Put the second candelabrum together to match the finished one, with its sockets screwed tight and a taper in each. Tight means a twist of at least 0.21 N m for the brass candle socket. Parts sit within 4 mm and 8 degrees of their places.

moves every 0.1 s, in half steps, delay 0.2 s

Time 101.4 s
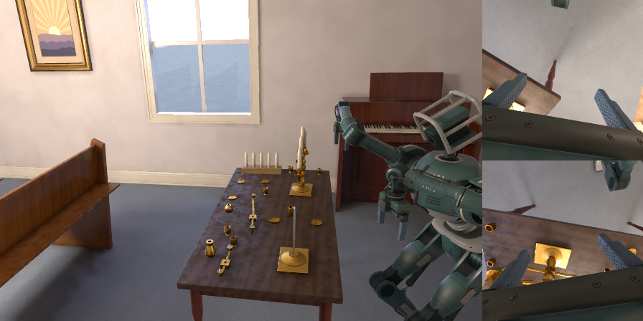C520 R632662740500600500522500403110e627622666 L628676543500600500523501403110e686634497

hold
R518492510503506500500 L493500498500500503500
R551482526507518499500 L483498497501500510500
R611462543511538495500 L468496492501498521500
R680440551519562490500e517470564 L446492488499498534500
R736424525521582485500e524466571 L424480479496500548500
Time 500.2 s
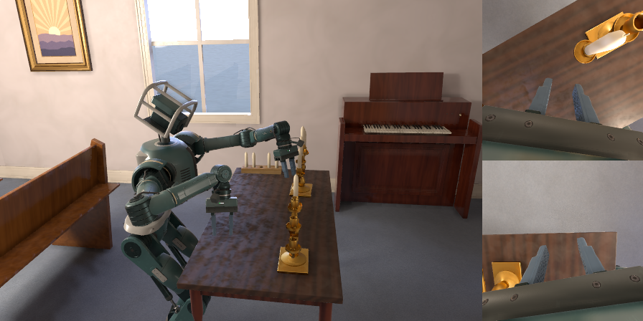C520 R480676544500596471400500499047e417638522 L552663654519596478424500435035e505640721

L490506610497490500500
L491506612496490499500
L491506612499490499500
L491504609499490499500
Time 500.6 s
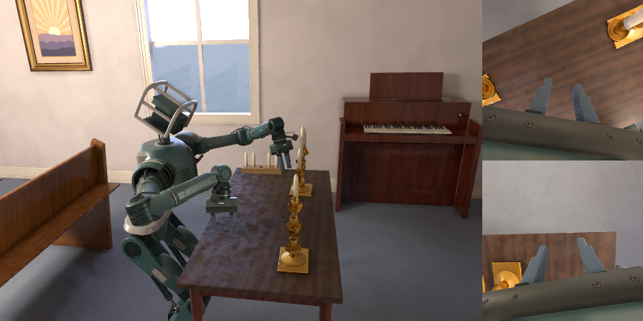C520 R480676544500596471400500499047e417638522 L550664676522595477429500430035e499644744

L491506609499490499500
L491506609499488499500
L491506609499488499500
L491506609499490499500
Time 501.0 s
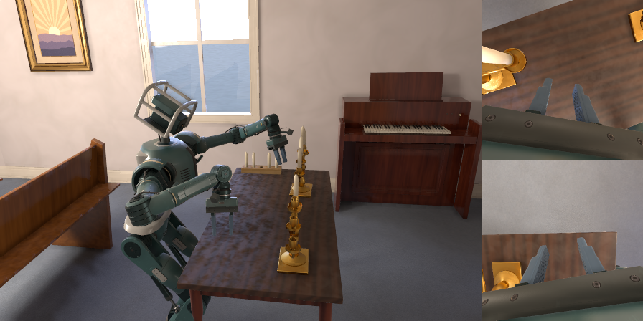C520 R480676545500596471400500499047e417638522 L548665700526594478435500424035e489647761

L493504610497490497500
L493506610497490497500
L491506609499490499500
L491506609499490499500
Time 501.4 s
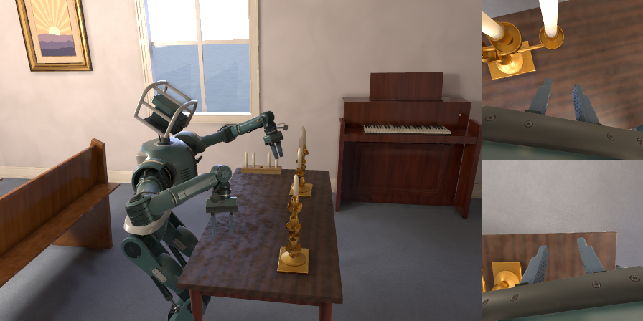C520 R480676545500596471400500499047e417638522 L546667724529593478441500419035e475648774

L493504610500490497500
L493506610500488497500
L491506609497488497500
L491506609497490497500
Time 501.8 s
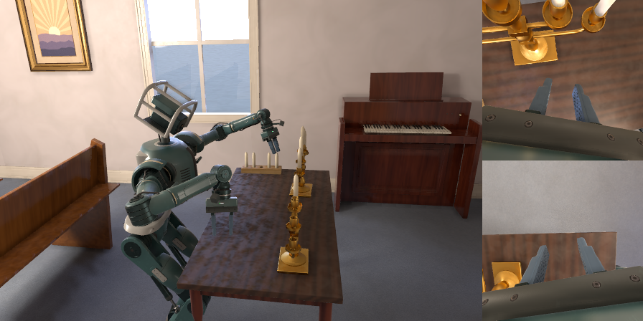C520 R480676544500596471400500499047e417638522 L545668749533592480448500415035e462648782

L493504610499490496500
L494508609500490497500
L494512609500488497500
L494518609499486496500
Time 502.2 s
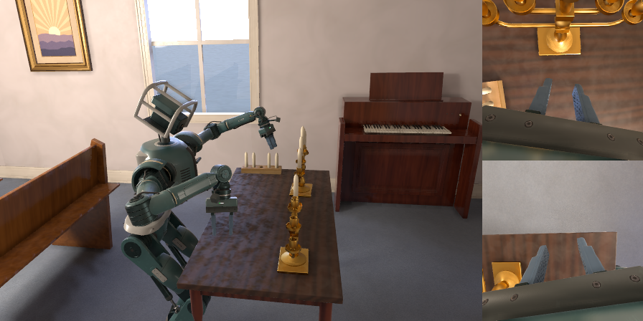C520 R480676544500596471400500499047e417638522 L543669776537591482455500411035e453647785

L495524607499486496500
L497530606499484496500
L500536606500484494500
L501538605500484494500
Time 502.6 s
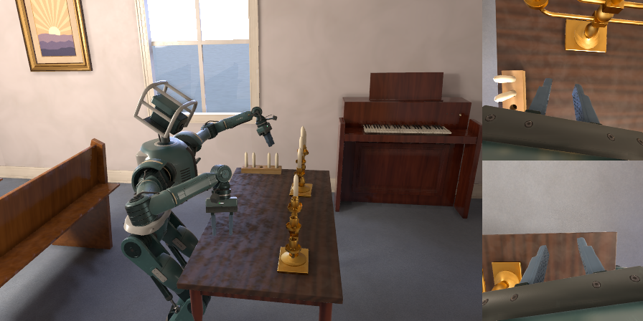C520 R480676544500596471400500499047e417638522 L542675800542589484466500406035e450647786

L501542602500482494500
L504542596500482494500
L503540589500484494500
L505530565500488494500
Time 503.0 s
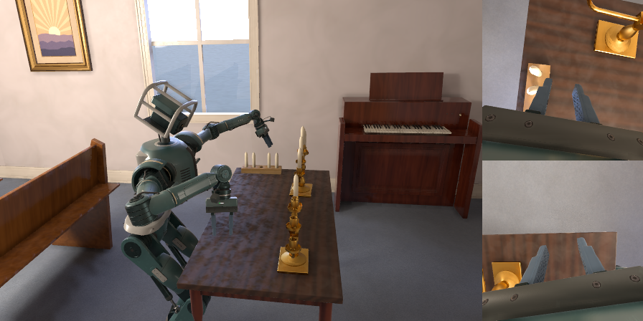C520 R480676545500596471400500499047e417638522 L542684822547588489478500403035e455648785

L504518541500492497500
L503506520
hold
L501500499
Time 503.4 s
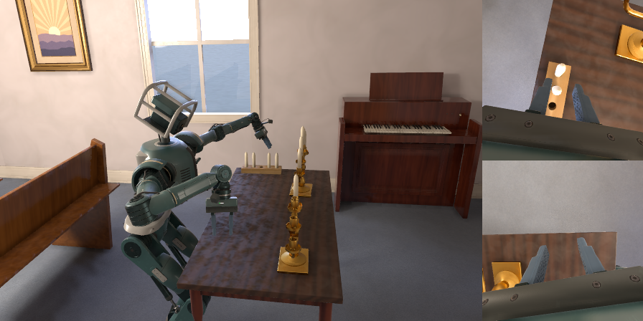C520 R480676544500596471400500499047e417638522 L542688830549587491482500402035e463649782

hold
hold
L501510499
L500522500
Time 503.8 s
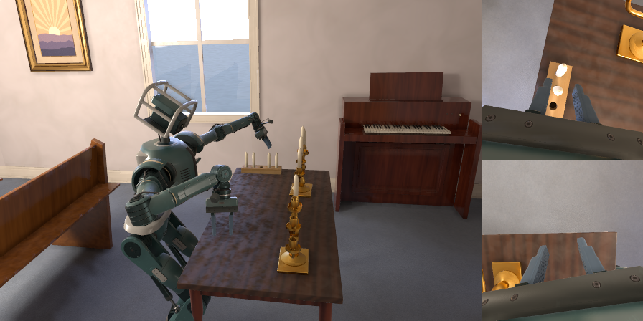C520 R480676544500596471400500499047e418638522 L542688830549587491482500402035e462649782

L499538501
L499550501
L499554501
L499552501
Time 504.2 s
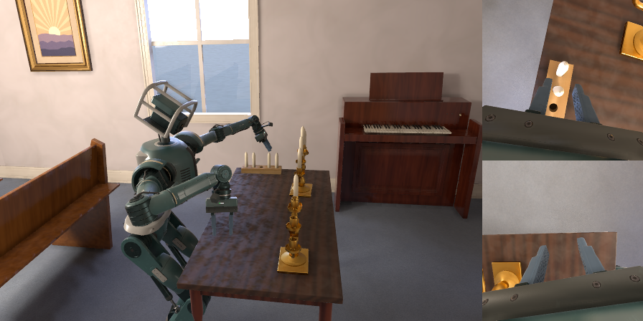C520 R480676544500596471400500499047e418638522 L542696830549587492482500402035e461652782

L499546501
L499540501
L500530500
L500522500
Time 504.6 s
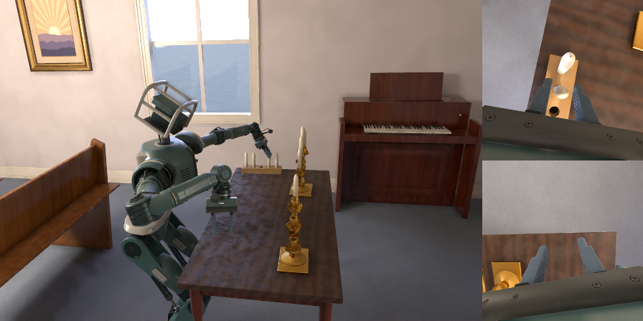C520 R480676545500596471400500499047e418638522 L542707830549587492482500402035e462655781

L500512500
hold
hold
L500500500500500500465
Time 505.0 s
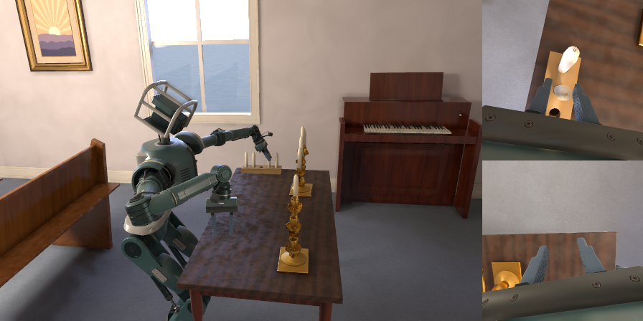C520 R480676544500596471400500499047e418638522 L542709830549587492482500402035e462656781

hold
hold
hold
hold
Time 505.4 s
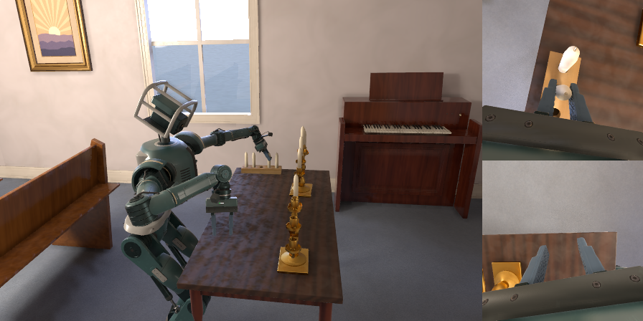C520 R480676544500596471400500499047e418638522 L542709830549587492482500402019e462656781

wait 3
L500496500
L500484500
L500468500500502500500
L500440497500506500500
L499418490500508500500
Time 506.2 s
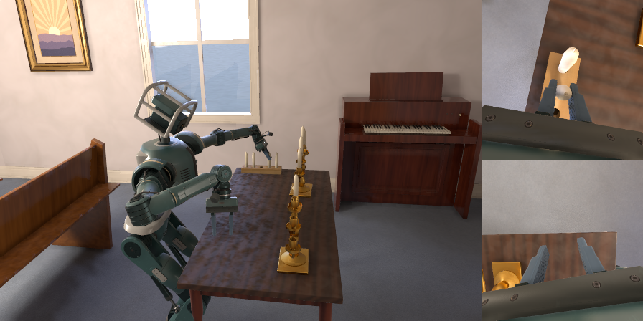C520 R480676545500596471400500499047e418638522 L542707830549587492482500402019e462655781

L496430467500508500500
L497456445499506499500
L497470431499506499500
L494468414497508500500
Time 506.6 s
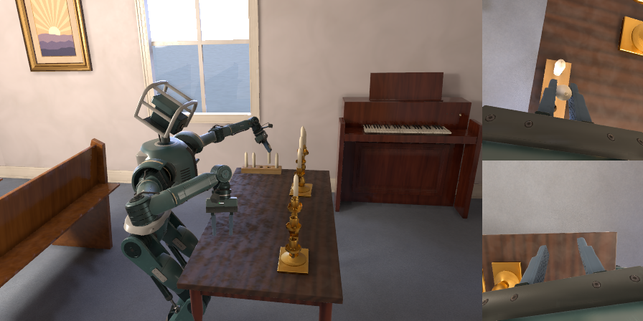C520 R480676544500596471400500499047e418638522 L541691823549587489477501403019e455650785

L493466398499508501500
L493466395500508500500
L495466397499508499500e466486508
L495464397497508500500e479494504
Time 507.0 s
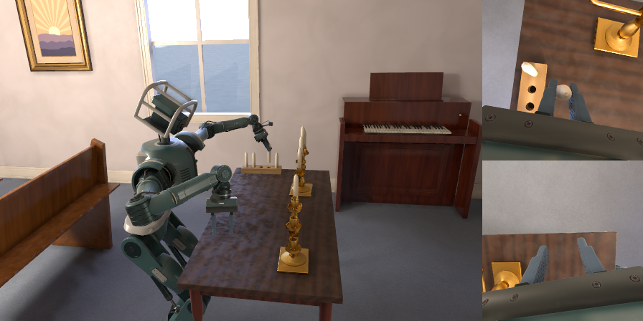C520 R480676544500596471400500499047e418638522 L540685806548587487472501404019e443644788

L496464395497508500500e490498501
L495464394499508501500
L495464397500508500500
L495464397500508500500
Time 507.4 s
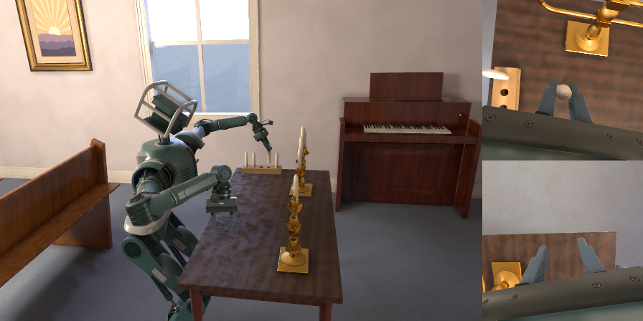C520 R480676544500596471400500499047e418638522 L539677783547587484467500406019e440643788

L495464397499508501500
L495464397497508500500
L495464397499508499500
L496464398500508500500
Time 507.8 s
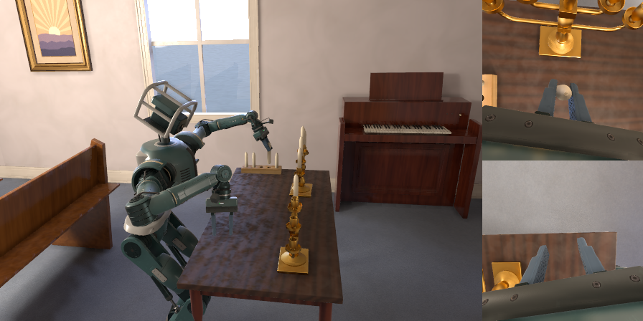C520 R480676544500596471400500499047e418638522 L538668757546587480461500408019e444645788

L496464398500508500500e561514485
L495464397500508500500e567510480
L495464397500508500500e571506473
L495466397500508500500e575504466
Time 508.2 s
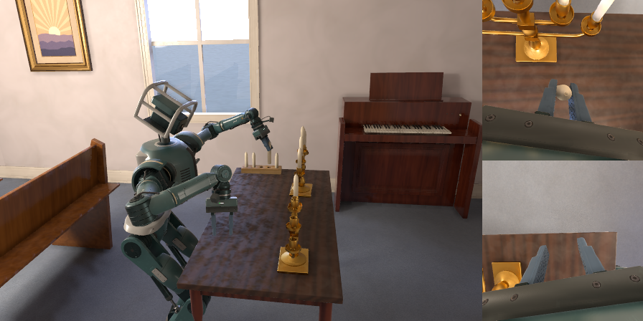C520 R480676545500596471400500499047e418638522 L536660734545586478455500411019e457648784

Re501500501 L496466398500508500500e578498457
L496466398500508500500
L497468397500506500500
L502474395500506500500
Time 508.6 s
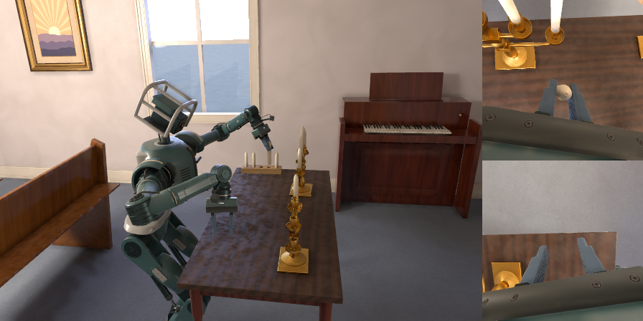C520 R480676545500596471400500499047e417638522 L535654714544586476451500413019e474647775

L506476394500506500500
L509482394499506499500
L512486394499506499500
L516490393500506500500
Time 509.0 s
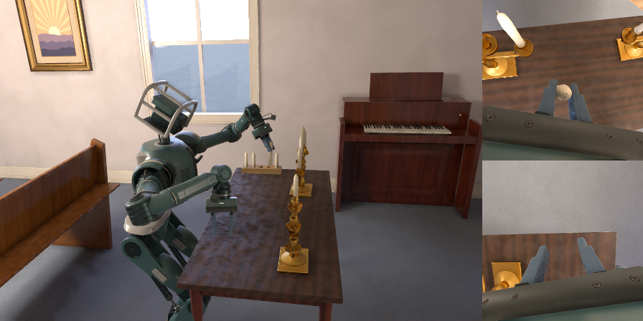C520 R480676545500596471400500499047e417638522 L536648691542587474447500415019e490644759

L519492393500506500500
L520494394499506499500
L520496394
L520496394499504499500
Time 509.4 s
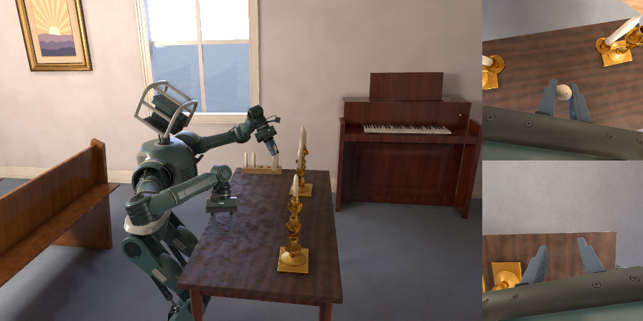C520 R480676544500596471400500499047e417638522 L539646667541587472443500418019e501640739

L520496394499506499500
L520496394499506499500
L520496394499506499500
L523496394499504499500
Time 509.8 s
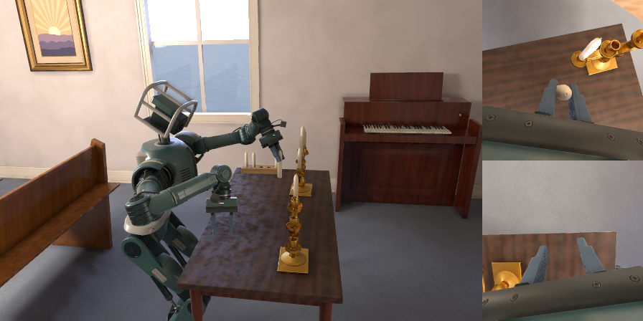C520 R480676545500596471400500499047e417638522 L544645644540587470440500420019e505636719

L521496396499504499500
L520496400499504499500
L518494410499504499500
L515496435499504499500
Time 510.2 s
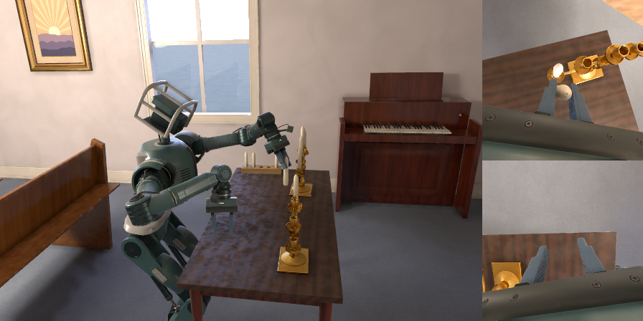C520 R480676544500596471400500499047e417638522 L548644621539587469438500422019e503631697

L509498461
L506498483
hold
hold
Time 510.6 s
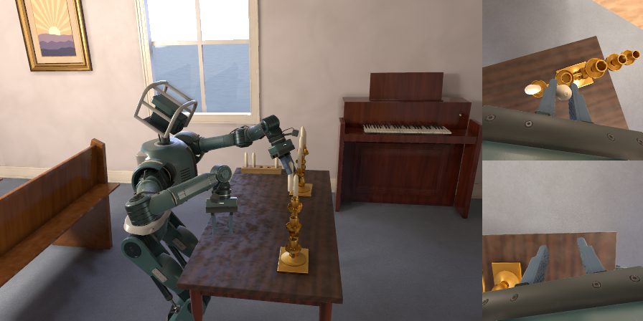C520 R480676545500596471400500499047e417638522 L550644608539587468436500423019e499628686

hold
hold
L501500501
hold
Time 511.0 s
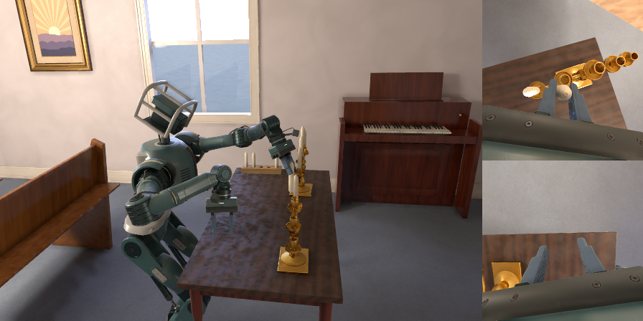C520 R480676545500596471400500499047e417638522 L551644608539586468436500423019e500628686

L501500501
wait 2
L503502494
L506504486
L510506473
L513508465
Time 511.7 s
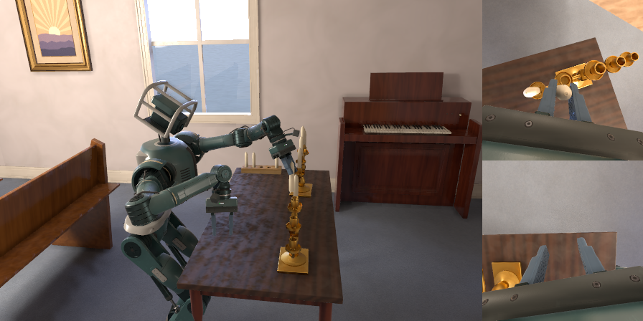C520 R480676545500596471400500499047e417638522 L551644607538586468436500423019e499628684

L512510472
L507510485
L503506494
hold
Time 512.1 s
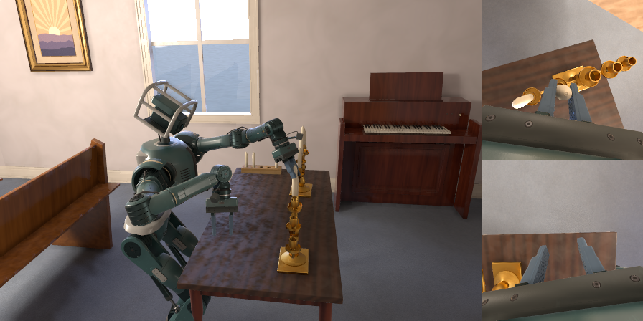C520 R480676544500596471400500499047e417638522 L554647601538586468436500423019e495628677

hold
hold
L501502501
L500504500
L500506500
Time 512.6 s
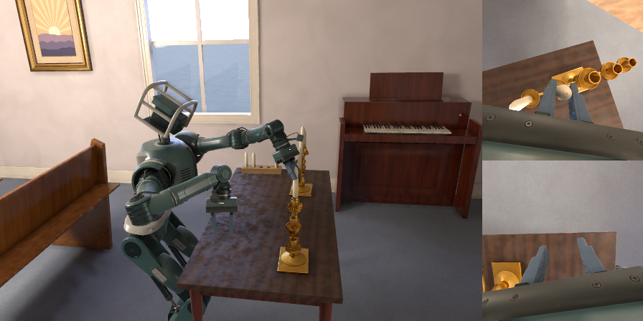C520 R480676545500596471400500499047e417638522 L554647601539586468436500423019e495628677

L500510500
L500512500
L500510500
L500510500
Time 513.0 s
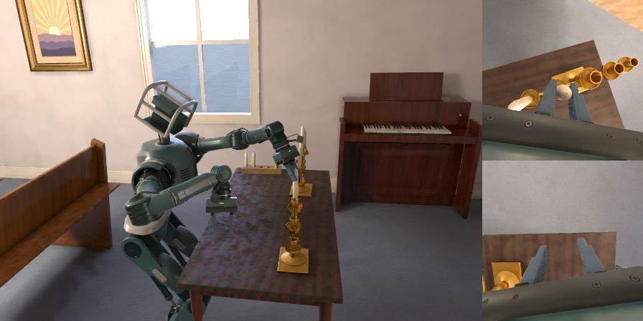C520 R480676545500596471400500499047e417638522 L554649601539586468436500423019e496629678

L500510500
L500510500
L500510500
L500510500
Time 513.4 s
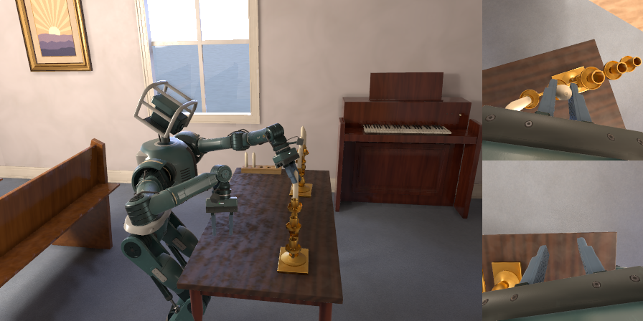C520 R480676544500596471400500499047e417638522 L554651601539586468436500423019e497631678

L500510500
L500510500
L500508500
L501506501
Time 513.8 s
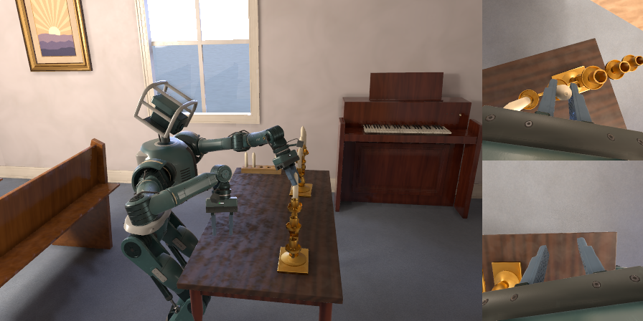C520 R480676544500596471400500499047e417638522 L554654601539586468436500423019e498632679

hold
hold
L500502500500500500516
hold
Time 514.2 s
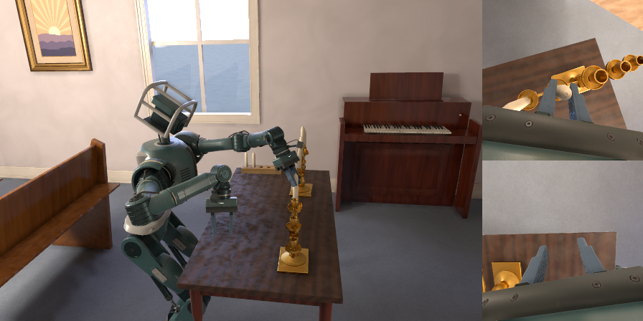C520 R480676545500596471400500499047e417638522 L554654601539586467436500423019e498632680

hold
L500500500
hold
hold
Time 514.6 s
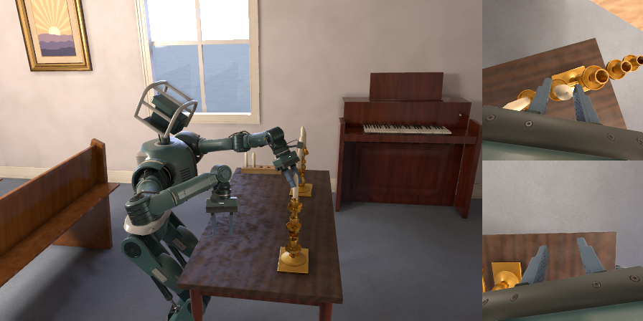C520 R480676545500596471400500499047e417638522 L554654601539586467436500423035e498633680

L494496506500498500500
L484490512500494500500
L473482532500490500500
L458474555500484500500
L459474579501480501500
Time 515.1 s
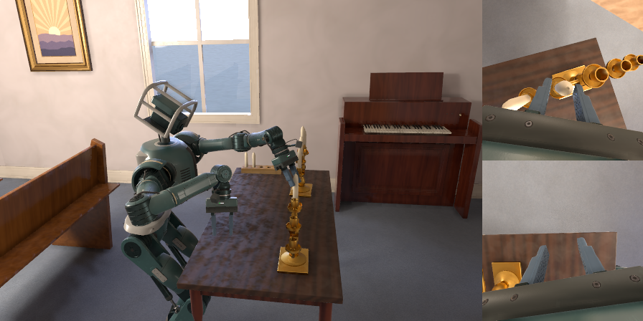C520 R480676544500596471400500499047e417638522 L552653603540586469438500421035e500632685

L470484596501480501500
L486498606501484501500
L501508610501486501500
L510514610501488501500
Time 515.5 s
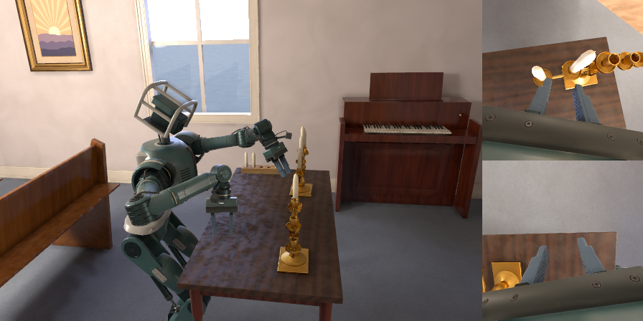C520 R480676544500596471400500499047e417638522 L544648621544586474450500414035e505633703

L511516612501490501500
L511516612500490503500e494530589
L511514609499490501500
L512516608500490500500
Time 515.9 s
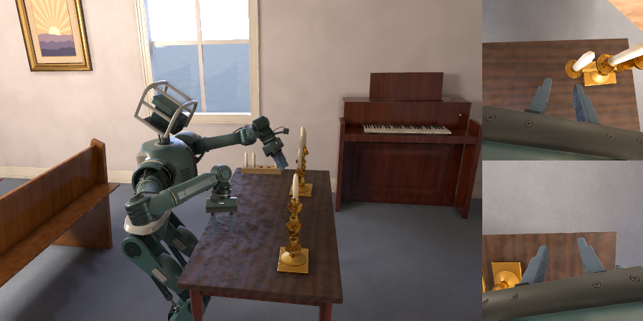C520 R480676544500596471400500499047e417638522 L546651645546586479457500410035e505638724

L511514609501490501500
L511514609501490501500
L511516609501490501500
L512516608500490500500
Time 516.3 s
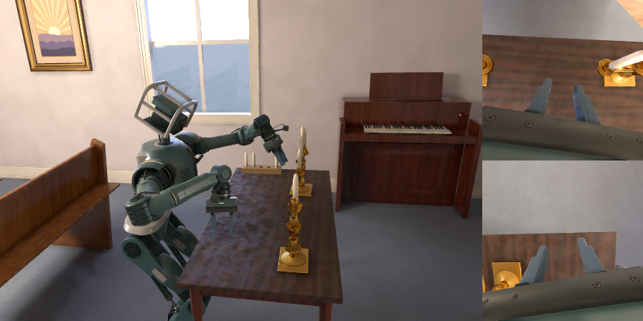C520 R480676544500596471400500499047e417638522 L549654669547586482465500407035e499643743

L512514608500490500500
L511514609501490501500
L511514609501490501500
L512516608500490500500
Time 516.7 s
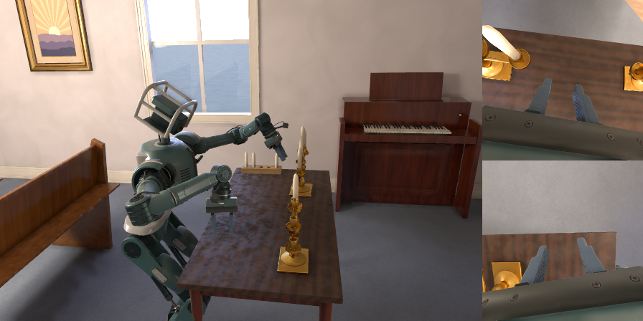C520 R480676545500596471400500499047e417638522 L551658693548586486472500404035e490647759

L512516608500490500500
L511514609500490500500
L511514609500490500500
L511514609500490500500
